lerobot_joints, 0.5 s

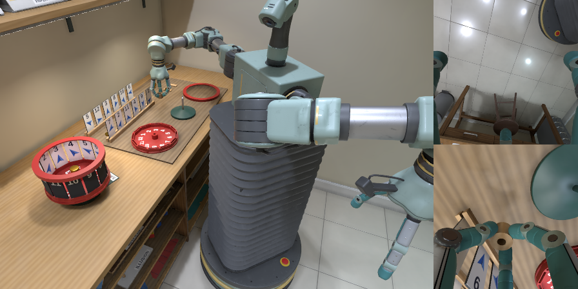R joints 95 102 -95 114 -127 109 74, 277 -554 101, 0 -1 -100, 13 99 0, 20, tips 0 -19 146, 11 6 146, -20 11 146. L joints 116 22 59 103 -72 -129 2, 164 586 340, 0 0 -100, 0 -100 0, 142, tips 0 82 147, 71 -41 147, -71 -41 147. Torso joints 319. Base. Camera 587 713 759, -36 -71 -61, -90 43 3
{"right_j1.pos": 94.5, "right_j2.pos": 101.9, "right_j3.pos": -94.5, "right_j4.pos": 113.8, "right_j5.pos": -126.6, "right_j6.pos": 109.3, "right_j7.pos": 74.4, "right_grip.pos": 14, "right_thumb_x.pos": 0.0, "right_thumb_y.pos": -19.5, "right_thumb_z.pos": 146.2, "right_index_x.pos": 10.9, "right_index_y.pos": 6.2, "right_index_z.pos": 145.5, "right_middle_x.pos": -19.6, "right_middle_y.pos": 11.0, "right_middle_z.pos": 146.3, "left_j1.pos": 115.8, "left_j2.pos": 22.0, "left_j3.pos": 59.4, "left_j4.pos": 102.6, "left_j5.pos": -72.0, "left_j6.pos": -129.0, "left_j7.pos": 1.9, "left_grip.pos": 100, "left_thumb_x.pos": 0.0, "left_thumb_y.pos": 82.0, "left_thumb_z.pos": 146.6, "left_index_x.pos": 71.1, "left_index_y.pos": -41.0, "left_index_z.pos": 146.5, "left_middle_x.pos": -71.1, "left_middle_y.pos": -41.0, "left_middle_z.pos": 146.5, "t1.pos": 319.2, "forward.pos": 0.0, "left.pos": 0.0, "turn_left.pos": 0.0}

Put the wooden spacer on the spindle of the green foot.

{"right_j1.pos": 96.4, "right_j2.pos": 110.9, "right_j3.pos": -82.2, "right_j4.pos": 135.4, "right_j5.pos": -126.4, "right_j6.pos": 126.3, "right_j7.pos": 66.2, "right_grip.pos": 3, "right_thumb_x.pos": 0.0, "right_thumb_y.pos": -4.4, "right_thumb_z.pos": 139.2, "right_index_x.pos": -5.6, "right_index_y.pos": -2.3, "right_index_z.pos": 135.0, "right_middle_x.pos": 0.5, "right_middle_y.pos": -0.4, "right_middle_z.pos": 134.8, "left_j1.pos": 115.8, "left_j2.pos": 22.0, "left_j3.pos": 59.5, "left_j4.pos": 102.6, "left_j5.pos": -72.0, "left_j6.pos": -129.0, "left_j7.pos": 2.0, "left_grip.pos": 100, "left_thumb_x.pos": 0.0, "left_thumb_y.pos": 82.0, "left_thumb_z.pos": 146.6, "left_index_x.pos": 71.1, "left_index_y.pos": -41.0, "left_index_z.pos": 146.5, "left_middle_x.pos": -71.1, "left_middle_y.pos": -41.0, "left_middle_z.pos": 146.5, "t1.pos": 319.7, "forward.pos": 0.2, "left.pos": 0.0, "turn_left.pos": 0.0}
